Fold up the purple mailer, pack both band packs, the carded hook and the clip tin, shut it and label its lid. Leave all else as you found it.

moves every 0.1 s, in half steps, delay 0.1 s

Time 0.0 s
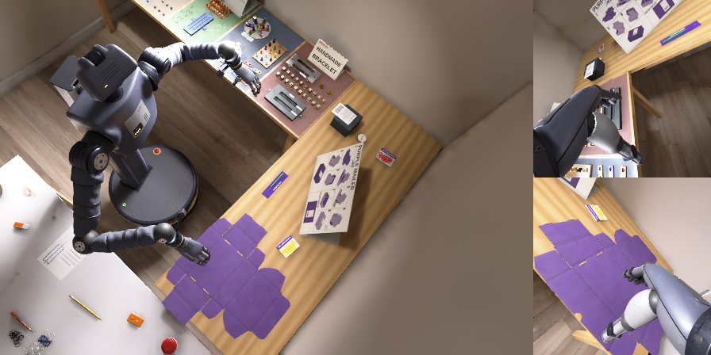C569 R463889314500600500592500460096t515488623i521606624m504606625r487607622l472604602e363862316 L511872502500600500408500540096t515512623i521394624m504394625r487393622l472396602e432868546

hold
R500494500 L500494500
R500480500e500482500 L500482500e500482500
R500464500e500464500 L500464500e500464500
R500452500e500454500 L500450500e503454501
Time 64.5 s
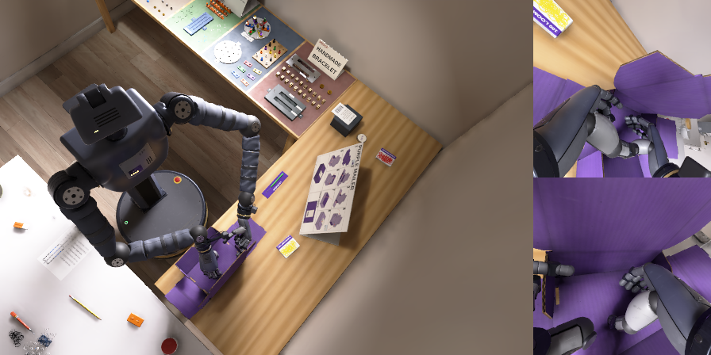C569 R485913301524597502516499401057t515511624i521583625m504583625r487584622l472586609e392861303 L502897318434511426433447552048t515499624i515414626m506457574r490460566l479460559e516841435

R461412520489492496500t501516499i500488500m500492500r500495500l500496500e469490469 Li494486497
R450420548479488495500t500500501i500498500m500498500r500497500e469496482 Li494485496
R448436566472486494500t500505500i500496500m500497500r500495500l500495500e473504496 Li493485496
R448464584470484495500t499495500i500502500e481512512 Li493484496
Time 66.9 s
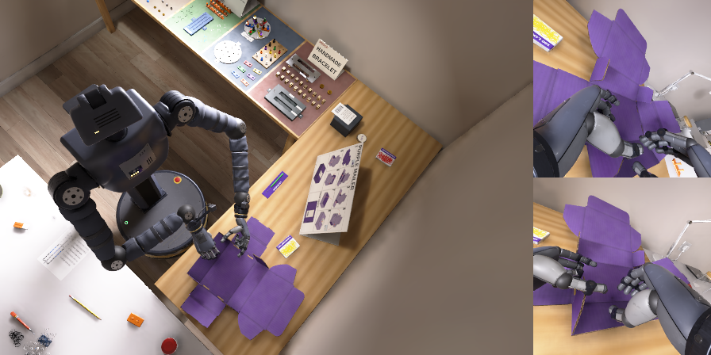C569 R482902318529595488541476412034t517524624i521572625m504573625r488573622l472575609e391860301 L500903319438514423422483560054t521501624i513406625m506457574r490460566l479460559e498859440

R502500499 L501524502477500471500t491496501
R492496502501504497500t499499500 L502522504483500479500t488495500
R479490502503510496500t499500500r500499500 L502520504491498487500t486495500
R453482499509518491500m500499500 Lt481494499
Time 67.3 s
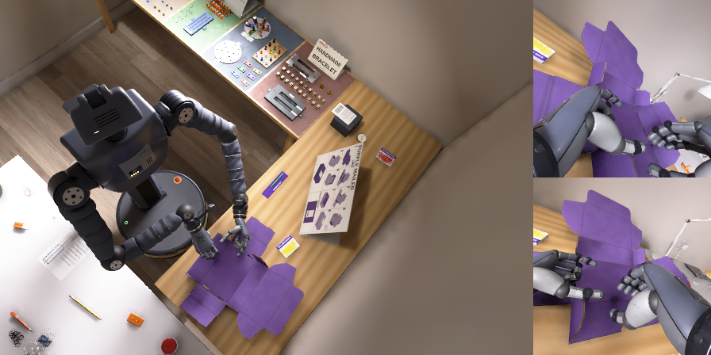C569 R480900319530594487537476410036t515522624i521572625m504573625r488573622l472575609e390861301 L500904319440513421420501560052t527499625i515408625m506457574r490460566l479460559e491864438

R428476491512526485500m500501500l500499500 L506520504497500495500t479495499
R416478480513530482500t501505500i500498500m500499500e426510490 Lt477496499
R414482472514532484500t501500500i500501500m500501500e424504487 Lt475496499
R419488463514532484500t501505499i500498500m500498500e418498488 Lt473496498
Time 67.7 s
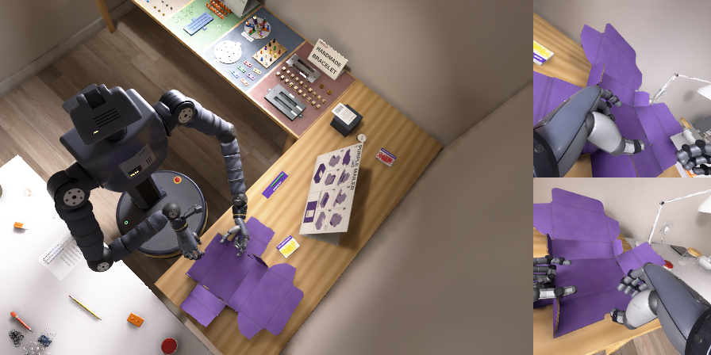C569 R463895315539591489515482403033t515524624i521571625m504573625r488572622l472574609e375863299 L500904319440513421420502560050t526498624i515408625m506457574r490460566l479460559e491864439

R422494456514532484500t500499500i500501500m500501500r500499500e414492489 Lt475497498
R426498450513532482500t500499500i500499500m500498500e413486488 Lt473497498
R429502444513532482500m500500501l500499500e415482487 Lt473497498
R435508438514530484500m500498500e418476488 Lt472497498
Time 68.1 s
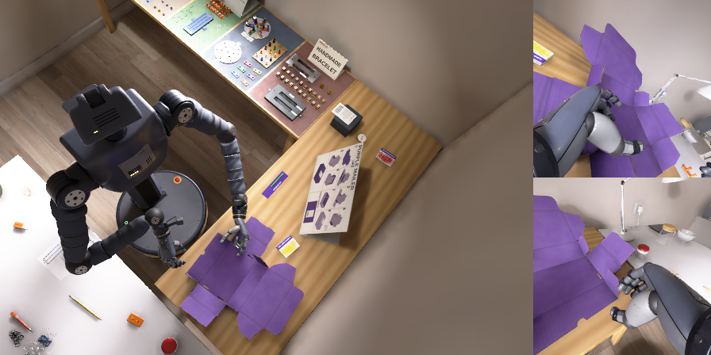C569 R446894305549586488490492401033t515524624i521571625m504572625r488571622l472574609e356860296 L500904319440513421420501560051t524499624i515408625m506457574r490460566l479460559e491864439

R443514435514530484500m501500500e425472489 Lt471496497
R452520430514532484500t500504500i500498500m500499500e435470490
R463522431514530484500t500499500i500501500e448472490 Lt471495496
R479516454509518491500t500504500i500498500m500498500
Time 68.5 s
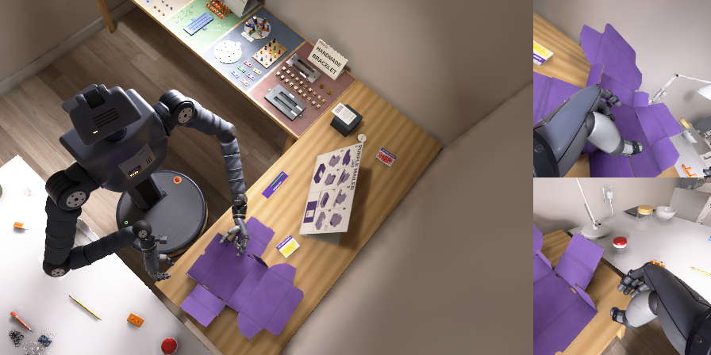C569 R435897291557581486468506405031t515525624i521570625m504571626r488571622l472573609e342854294 L500903319441513421420501560051t522499624i515408625m506457574r490460566l479460559e491864439

Rt500498500i500501500m500499500 Lt471495496
Lt470496496
hold
Lt470496496
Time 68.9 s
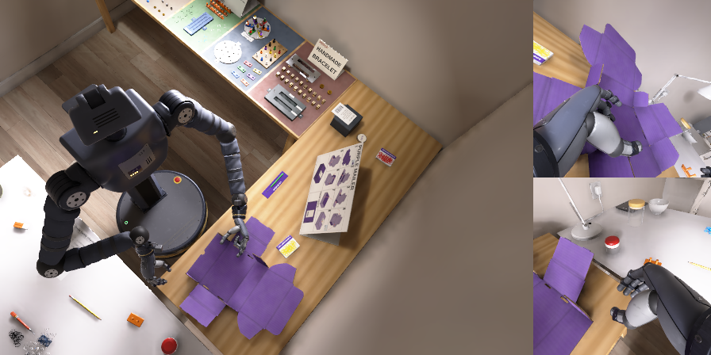C569 R434897289557581485466507406032t515524624i521571625m504570625r488571622l472573609e341853294 L500903318441513421420501560051t521498624i515408625m506457574r490460566l479460559e491864439

R505502497500500500500i500499500
R506492499499496503500t500497500i500502500m500503500r500502500l500502500 L508516507t470496496
R509476504499486507500 L508496507
R512466510496476511500t500495500i500505500m500505500r500504500l500505500 L508476507t473497496
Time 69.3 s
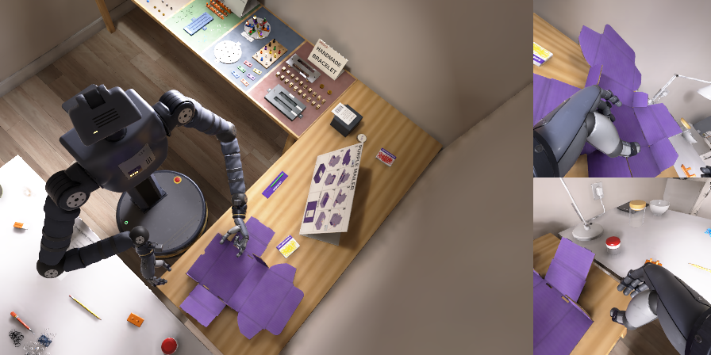C569 R435895290556582487470506405036t515521624i521572625m504572626r488573622l472575609e341852293 L500901319441514421420501560051t512498624i515408625m506457574r490460566l479460559e492863440

R517464512496474511500 L507464505t479497497
R521466514496474511500t500495500i500505500m500505500r500505500l500505500 L510450497501500497500t486497497
R522470518496474511500 L514436488514498502500t495498499
R524474521496474511500t500495500i500505500m500505500r500505500l500505500 L525434478526496503500t515502503
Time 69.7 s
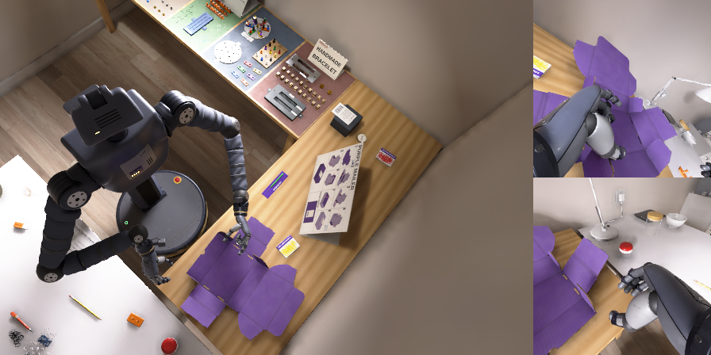C569 R438888293551586495489501401046t515517624i521577625m504577626r488578622l472580609e343850289 L502891318441518421420498559047t491495620i515408625m506457574r490460566l479460559e498858444

R529478521499474512500i500503500e529494483 L540446469533494504500t522503504
R530482521499474512500t500495500i500505500m500505500r500505500l501504500e531494482 L548460462533494504500t520503503
R530484521496476511500l501503500e531496487 L547474465529494504500t511501501
R529486521496476511500t500495500i500505500m500505500r500505500l500505500e531500491 L534486478521496503500
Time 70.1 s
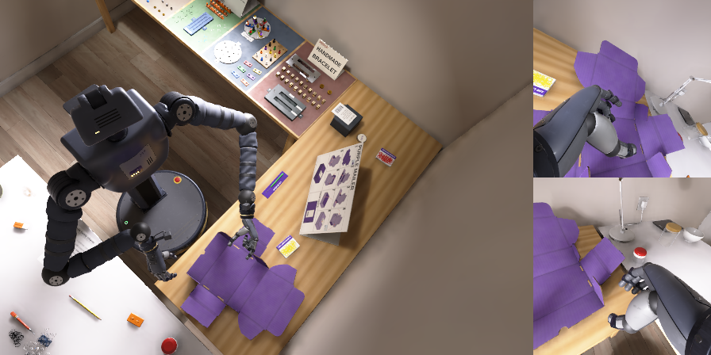C569 R444884298544590503507499400056t515512624i521582625m504582626r488583622l473585609e350849286 L511883311444534424417483553051t513498624i515408625m506457574r490460566l479460559e515841437

R528488524496474511500l500503500e531500491 L516494492
R529490526498474510500t500495500i500505500m500505500r500505500l500504500e533500490
R530492523498474510500e533498490
R530494523496474511500t500495500i500505500m500505500r500505500l500503499e534498492
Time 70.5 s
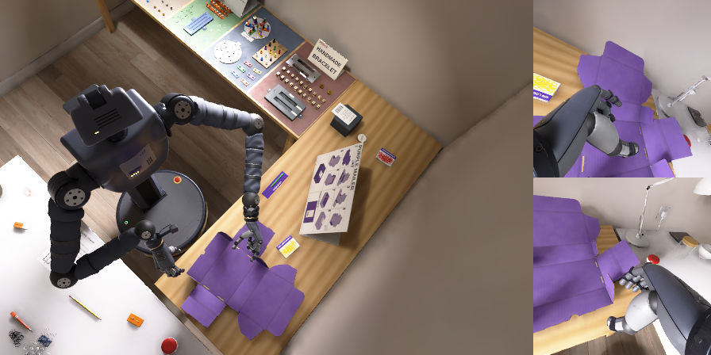C569 R450882303536593508526499404066t515507624i521588625m504588626r488588622l472590609e357849284 L513882311445537426417480552050t515498624i515408625m506457574r490460566l479460559e518836435

R529496521496476511500l500503499e534496492
R529498521498476510500t500495500i500505500m500505500r500505500l500505498 L500500500
R529498521498474510500t500496500
R527498522496474511500t500494500i500505500m500505500r500505500l500504498
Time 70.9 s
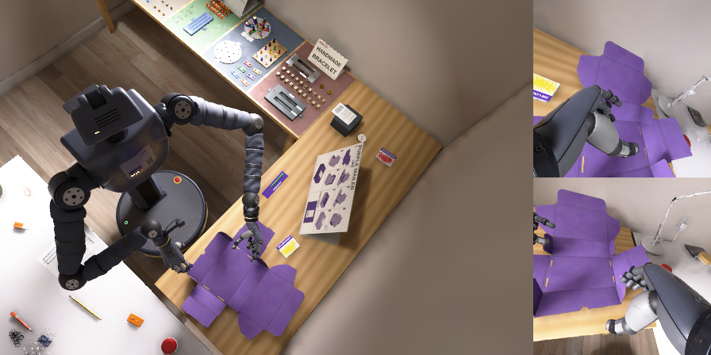C569 R456881308526596512544499410077t515502624i521593625m504593626r487593622l472595607e364848283 L513882310445537426417480552050t515498624i515408625m506457574r490460566l479460559e518836435

R526500521496476511500t500496500
R526502521498476510500t500495500i500505500m500505500r500505500l500504498
R526506521498474510500i500503500l500502500
R524506521496474511500t500495500i500504500m500505500r500505500l500502499
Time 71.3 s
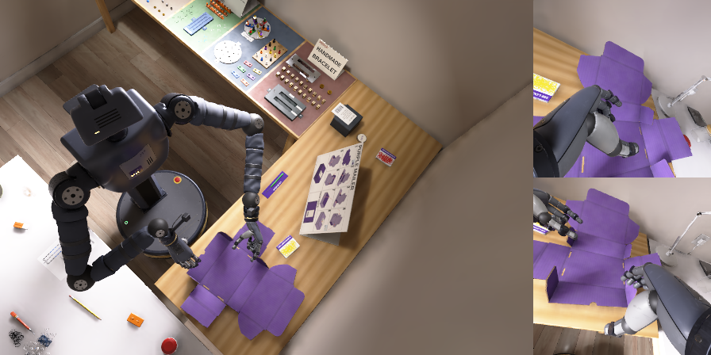C569 R461882313516598514560502420088t515496624i521598625m504598626r487598622l472599605e371847282 L513882310445537426417480552050t515498624i515408625m506457574r490460566l479460559e518836435

R523508520496474511500l500502499
R523510520496474511500t500496500i500504500m500505500r500505500l500504498
R521514519496476511500e531490495
R517518521498476510500t500496499i500504499m500505500r500505500l499506497
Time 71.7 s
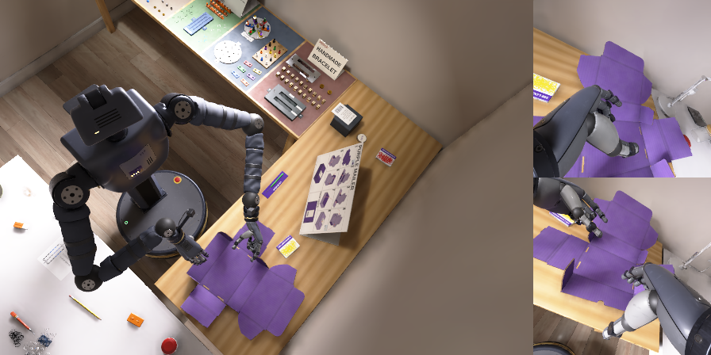C569 R466884317505599513574505433096t515491624i521603625m504603626r487604622l472601604e379846281 L513882310445537426417480552050t515498624i515408625m506457574r490460566l479460559e518836435

R513522518498474510500
R507520514497480508500l500502499
R503510505
R500502500500498500500
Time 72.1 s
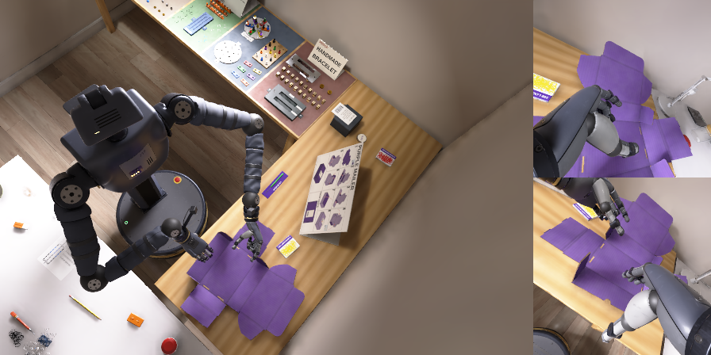C569 R467888320498599512582509443096t515488623i521605624m504606626r487607622l472604602e382845281 L513882310444537426417480552050t515498624i515408625m506457574r490460566l479460559e518836435

hold
hold
hold
R498500501
R497500504 L499498503
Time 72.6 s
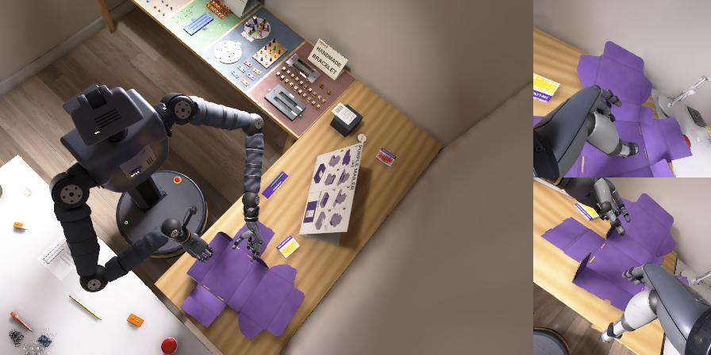C569 R467888320498599512582509443096t515488623i521605624m504606626r487607622l472604602e381845281 L513882310445537426417480552050t515498624i515408625m506457574r490460566l479460559e518836435

R497498504 L497496504
R499498503
hold
hold
hold
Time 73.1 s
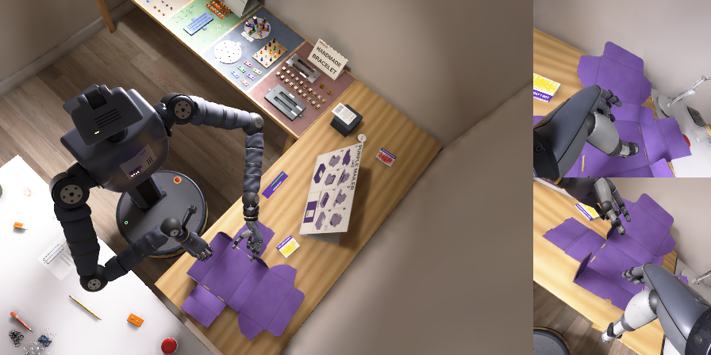C569 R467888320498599512582509443096t515488623i521605624m504606626r487607622l472604602e381845281 L513882311445537426417480552050t515498624i515408625m506457574r490460566l479460559e518836435

B505500502
B517500509
B531500518
R508504494501500502500 B538501523
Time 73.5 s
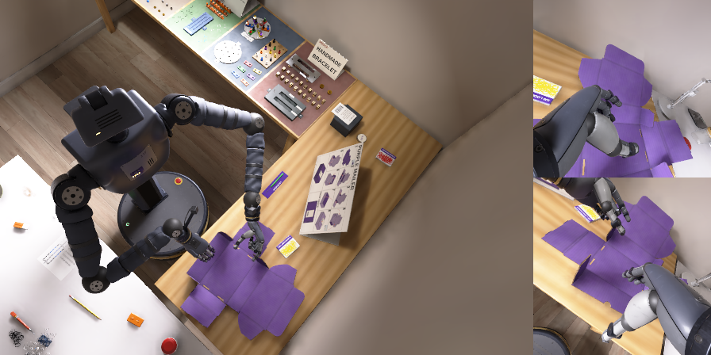C569 R473887318498599512583508445096t515488623i521605624m504606626r487607622l472604602e389845277 L519881310447537424416481550050t515498624i515408625m506457574r490460566l479460559e522836434

R509506496 L509506496 B533501520
R503500501 B519500511
hold
L484490508
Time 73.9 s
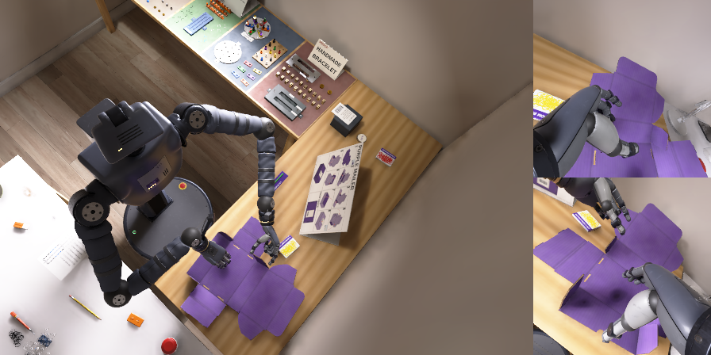C569 R485888313496599512585510448096t515488623i521605624m504606626r487607622l472604602e401845270 L532883307449537423414480547050t515498624i515408625m506457574r490460566l479460559e528836432

hold
hold
hold
hold
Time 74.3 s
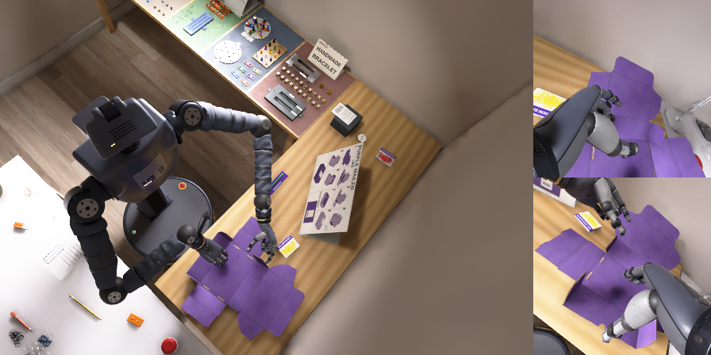C569 R483888314497599512585509448096t515488623i521605624m504606626r487607622l472604602e400845270 L530882308449537422414480547050t515498624i515408625m506457574r490460566l479460559e527836432

hold
hold
R496498502
L502502499
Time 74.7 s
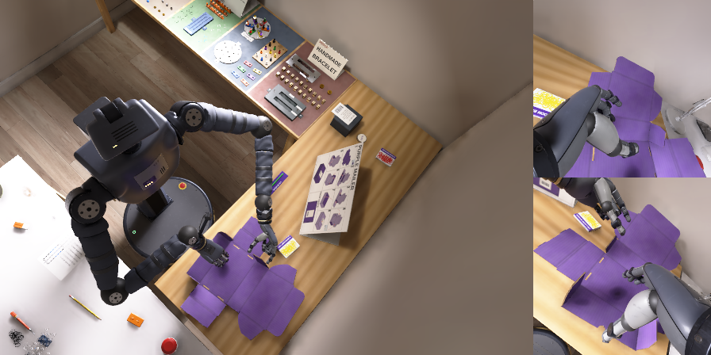C569 R483887314497599512585509448096t515488623i521605624m504606626r487607622l472604602e400845270 L529881308449537422414481547050t515498624i515408625m506457574r490460566l479460559e527836432

R492524493502492499500 L509520496
R476554488503482496500 L515540495501500497500
R469572482502476495500 L514554493
R470578481504474494500 L512558492503498496500
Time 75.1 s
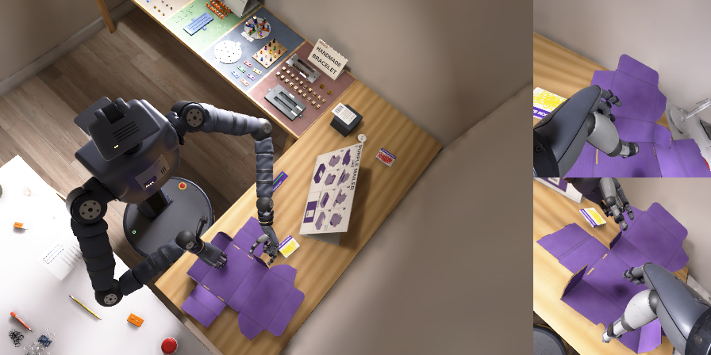C569 R480897312498599513591508458096t515488623i521605624m504606626r487607622l472604602e392846269 L532889307450538423414481547050t515498624i515408625m506457574r490460566l479460559e526839429

R480578483504476496500 L504562491
R489572487503480496500e474498497 L498562492501500497500
R495560494503486496500 L489548487501500497500
R498544496 L484528481
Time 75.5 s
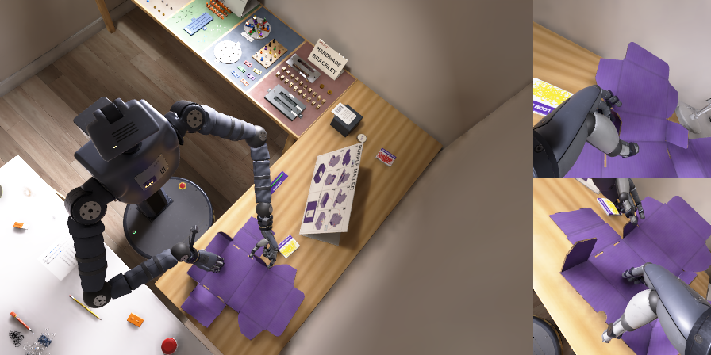C569 R477912309498599515596506473096t515488623i521605624m504606626r487607622l472604602e385846269 L532901304450540423413482547050t515498624i515408625m506457574r490460566l479460559e521846424

R500532500 L486512485
R500526500
R498524501 L493504504
R496522502 L484508513499500503500
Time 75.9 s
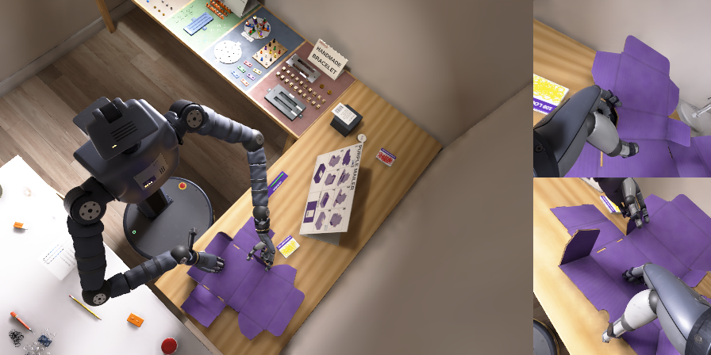C569 R477915309502599514596502473096t515488623i521605624m504605625r487607622l472604602e384848270 L529903303451540423413483546050t515498624i515408625m506457574r490460566l479460559e519849423

L476506519496500509500
Rm501503501 L471498522494500514500
L468498525492500520500
Rm501504501 L466498526489500523500i497503500
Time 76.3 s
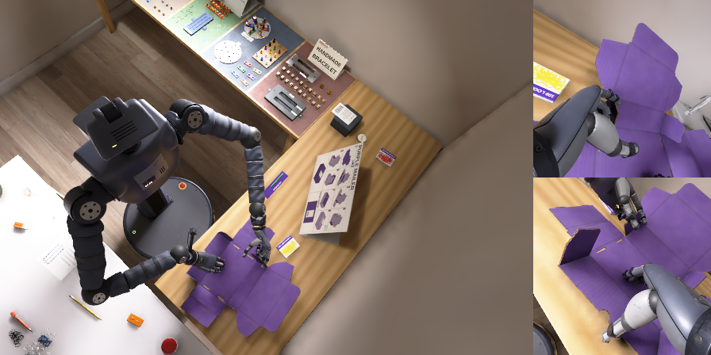C569 R477916309503599513596501473096t515488623i521605624m504605624r487607622l472604602e384848270 L523901307448532421415478548052t515498624i518405625m506457574r490460566l479460559e516851429

L468500525493500530500i497504501
Rm500504502 L471500523500500536500i497505501
L477502521505498540500i496504500
Rm500505502 L479504520507498541500
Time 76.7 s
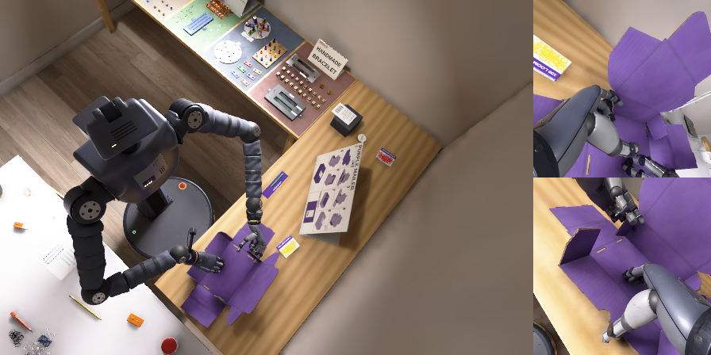C569 R477916309503599513596501473096t515488623i521605624m504605625r487607622l472604602e384848270 L517898312443517420421462548049t515498624i518410626m506457574r490460566l479460559e517849433

L482510518511500535500i496500499
L488516513513502525500i495498499
L495516507511502517500i495496499
Rm501505500 L496518506i494495499
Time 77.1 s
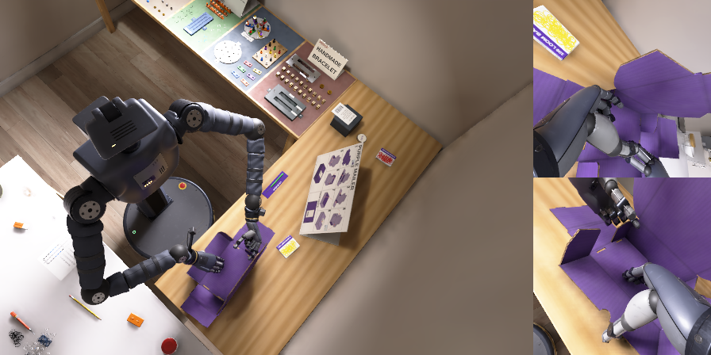C569 R477915309503599513596501473096t515488623i521605624m504605626r487607622l472604602e384848270 L514897314440511421429447546048t515498624i517413626m506457574r490460566l479460559e522844433

Rm501506500 Li493494499
Li493493498
Rm501506500
R500522496504492509500m501506500 Li492494498
R498522492503484505500 Li492493498
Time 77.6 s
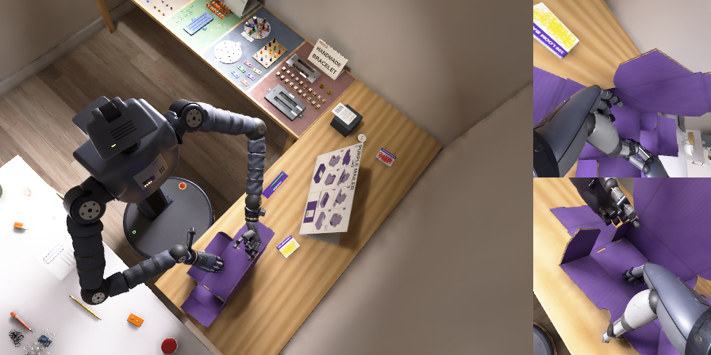C569 R477916309503599513596501473096t515488623i521605624m504606625r487607622l472604602e384848270 L513897314440512421429447547049t515498624i517411626m506457574r490460566l479460559e522843433

R497522490503480505500 Li491493498
R496522488503478505500 L503522505i491494497
R499518489504480512500
R502512490504482521500 Li492494497
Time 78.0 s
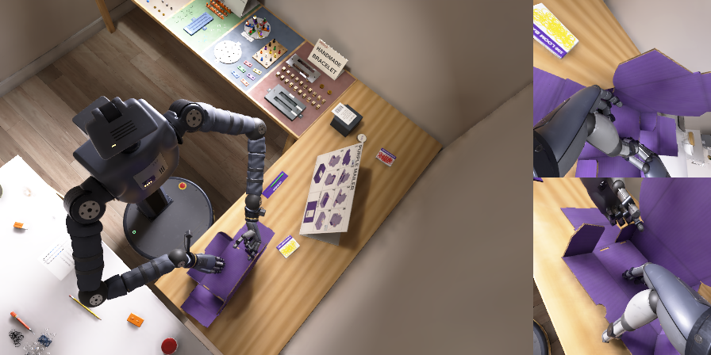C569 R476916307504599513599498487096t516487623i521605624m505611624r487607622l472604602e383844267 L513897314440512421429448547049t515498624i515410626m506457574r490460566l479460559e522843433

R504508489504484525500m500498501 Li492492497
R504508491505486527500m500497502
R504508491503486528500t497503501m500496502 Li492492497
R504510491503484528500t495504501m500496502 Li492491497
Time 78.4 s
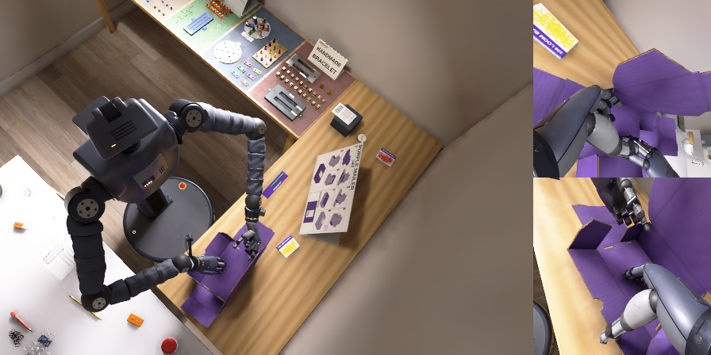C569 R477915306492599513600509497096t519485622i521605624m504611624r487607622l472604602e391838263 L513897314439511421429448547049t515498624i515410626m506457574r490460566l479460559e522843433

R501512493503486523500m500495502e545474491
Rt493505501m501495502
Rt492506501m501495502
Rt491506502m502494503 Li492491497
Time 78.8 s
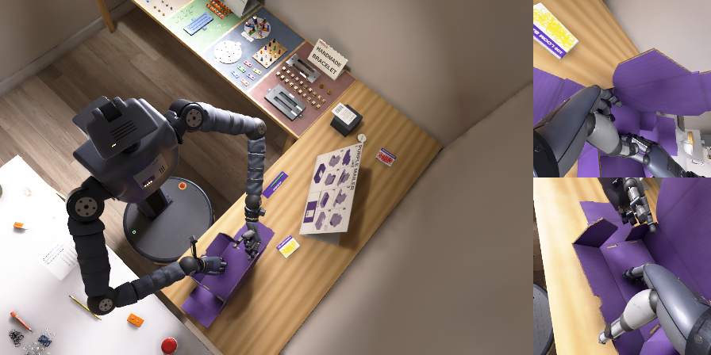C569 R477913305484598513599516504096t519485622i521605624m503610624r487607622l472604602e395834262 L513897314439511421429448547050t515498624i515410625m506457574r490460566l479460559e522843433

R496520496501498511500t490507502
Rm502493503 Li491491497
R498520492501490511500t490508502m501493502
R500520487500480513500t489508502
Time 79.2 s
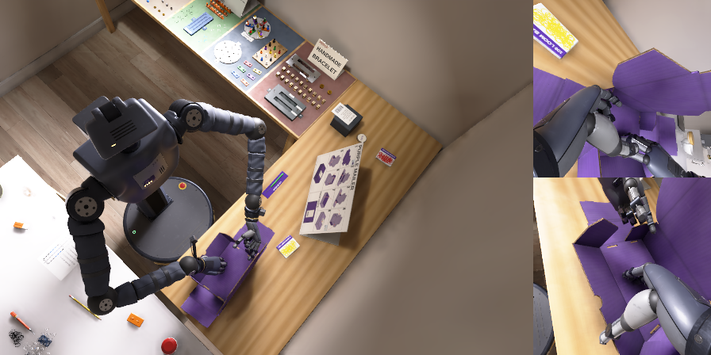C569 R477913305483598512599516504096t518485622i521605624m504608625r487607622l472604602e395834262 L513896314439511421429448547050t515498624i515408626m506457574r490460566l479460559e522843433

R503518483500474518500t489510502m501493502
R504516482500474522500t487512503
R506514481498474523500t486514503 Li492493497
R505516484498472523500t487514503m502494502
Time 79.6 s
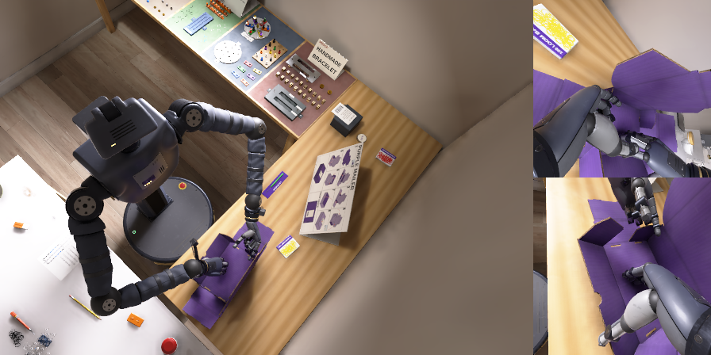C569 R478912303475597508596523518096t518483621i521605624m503606625r487607622l472604602e402830261 L513896314440511421429448547050t515498624i514408626m506457574r490460566l479460559e522843433

R507516483498472519500t485516503 Li493492497
R504518482499470516500t484517503 Lm500499500
R504520482500468513500t482518503m503497502 Li494492497
R504520482501468511500t483518503
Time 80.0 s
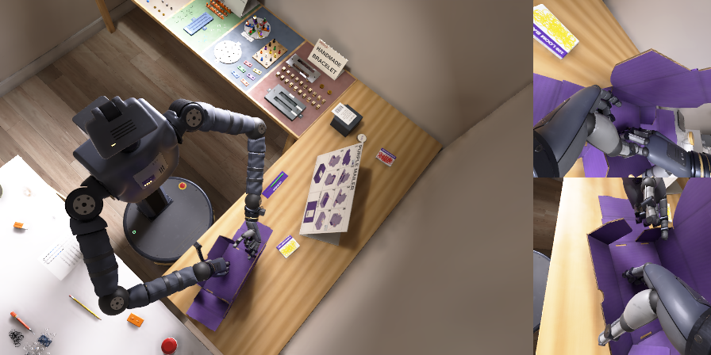C569 R480912300468595501589530534096t518484622i521605624m503602625r487607622l472604602e408828262 L513897314440512421429448547051t515498624i514408626m506457574r490460566l479460559e522843434

R506520481502468508500t482519503m503501502
R505520484501468506500m503504501
R504520487501474506500t482519503m503506501 Li495492497
Rt483519503m503508500 Lm500500501
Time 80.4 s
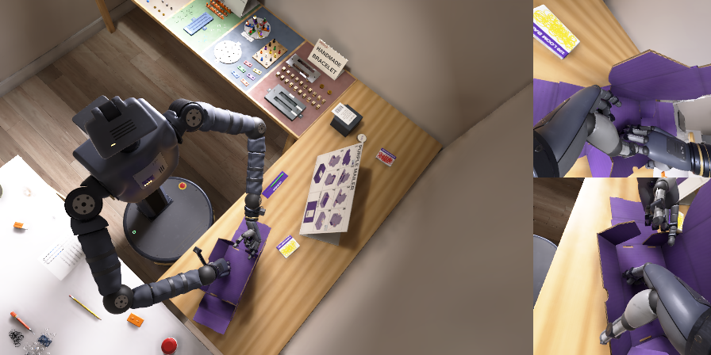C569 R481911297467594493581532549096t517486622i521605624m504599626r487607622l472604602e411827263 L513897315440512421429447546051t515498624i514408625m506456574r490460566l479460559e522843434

Rm503510500
Rm504511499
Rm504512499 Li495492497
R503520496499490507500t483519502m504514499
R504518496496486509500m504515498 Li496491497
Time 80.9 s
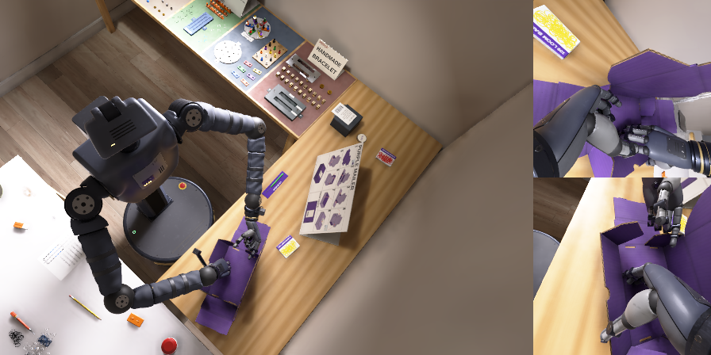C569 R481911297466594492580533550096t518488623i521605624m504600626r487607622l472604602e411827263 L513897315440512421428447546050t515498624i514409625m506457575r490460566l479460559e522843434

R507518496494484510500m504516498
R509518496494482510500t483517501m503516498 Li496491498
R509518496494480510500t483517501m502515498
R510518493496480509500t484516501m502515498e529498512
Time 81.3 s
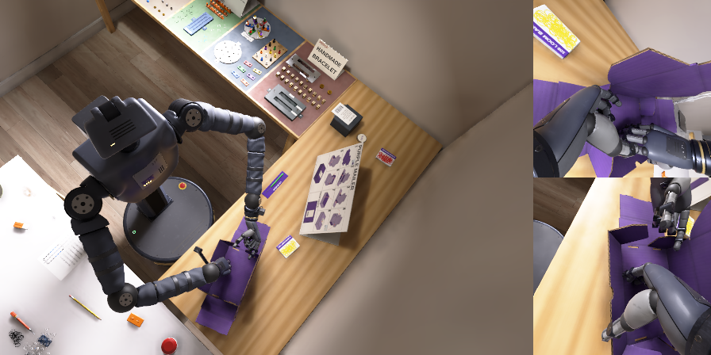C569 R482910297465592483575538555096t511492624i521606624m506604626r487607622l472604602e415826264 L513897315440512421428447546051t515498624i515408625m506456575r490460566l479460559e522843434

R508518494498480510500m501515497e526498512
R508518494501480511500t492509500
R510520493503482510500t493507500m500516496
R510520493503482510500t495505500m499516496
